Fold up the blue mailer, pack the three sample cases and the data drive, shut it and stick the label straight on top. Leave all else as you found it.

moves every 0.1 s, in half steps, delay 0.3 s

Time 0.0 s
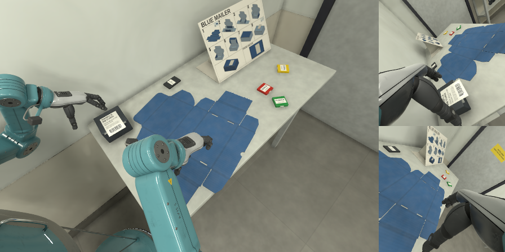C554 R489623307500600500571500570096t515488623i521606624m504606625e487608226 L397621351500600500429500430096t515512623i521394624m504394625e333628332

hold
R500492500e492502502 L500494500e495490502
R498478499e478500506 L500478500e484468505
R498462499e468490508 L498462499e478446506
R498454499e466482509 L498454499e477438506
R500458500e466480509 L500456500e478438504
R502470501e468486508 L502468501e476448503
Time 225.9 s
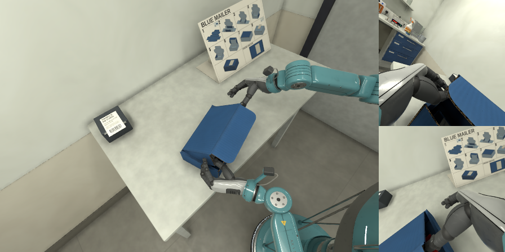C554 R528633369431565467486532594096t510490623i521602625m504602625e639615352 L501642311457515589590501543003t518461624i523443627m504443626e549641209

R427520408492490489500
R437526411t506498500i499490504m500493502e437494461 Lt496483493
R453530422t503501501i498491504m499493503
R471524441t501505501i498489504m499492502
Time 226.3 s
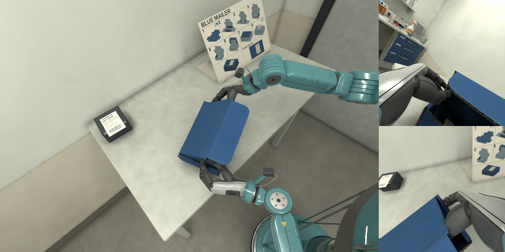C554 R513633357445570455479541589096t514494625i522612622m505610623e617608350 L500641309455514588589501546006t523460624i522435628m504442626e549641208

hold
Rm499492502
Rt502500500
R489512469
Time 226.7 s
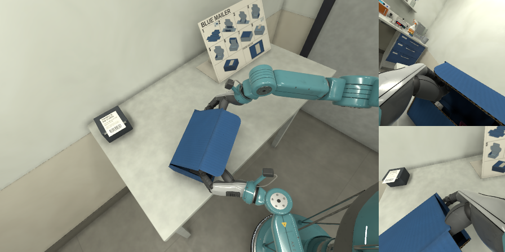C554 R506636349446569453477542588096t513498626i523612622m506610624e610608346 L500642309454516588589500546000t530451620i517424629m504451623e550641208

R494512478
R501514489
R507512499
R511508506
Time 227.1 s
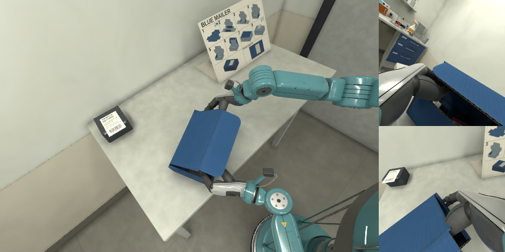C554 R506636350446569453477542588094t512502626i523612622m506610624e610608346 L500642309454516588589499546000t530451620i517424629m504451622e550641208

R510506510
R511506513
R514506517t502499500i499492503m500496501
R516506517t502498500i499493503
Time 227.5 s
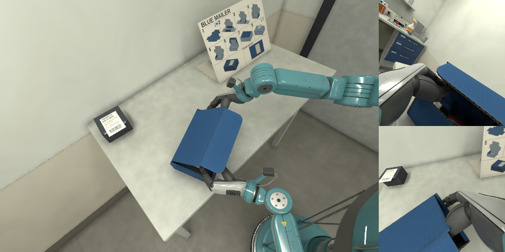C554 R509637353447570452477543587094t513500626i522610623m505608625e612608347 L501643310456516588590499544000t529453621i517428629m505451622e550641209

R517508523t502497500i499494502
R520508527t502501500i499493502m500497500
R523508533 Li501523492m500499500
R525508534
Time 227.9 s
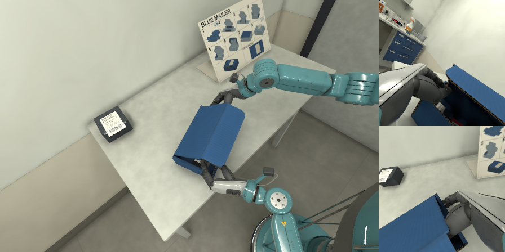C554 R513638358447570452477543587093t513498626i521607624m504605626e615608349 L502643311458516589590499543000t527455622i519434628m505452622e549641209

R526508537 Lt493486494i500519494
R525508538 Lt494487494i500515495
R524506540t502493499i501505499 Lt494489496i500511497m500500501
R524506540t502490498e519492515 Lt495488496
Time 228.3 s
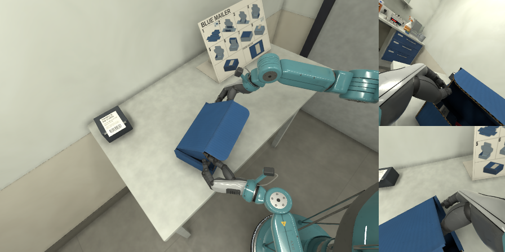C554 R517639365448570451477544587086t514499625i520598627m504602626e619608351 L502643311459516590591500542000t525457623i521440627m504450622e549641209

R521504532t502489497 Lt496488495m500499501
R516502525t502492498 Lt497488495
R509502514
hold
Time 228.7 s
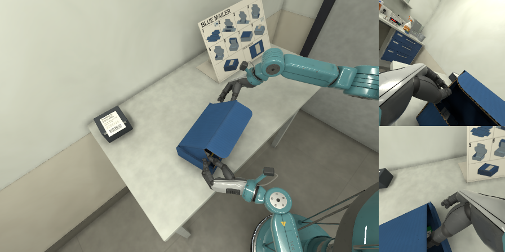C554 R523640374448570451477544587093t514493625i521600626m504602625e623607354 L502643312459516590591500542000t524457623i521440627m504451623e549641209

Lt498488495i499512496
Rt502501501
hold
Rt502502501
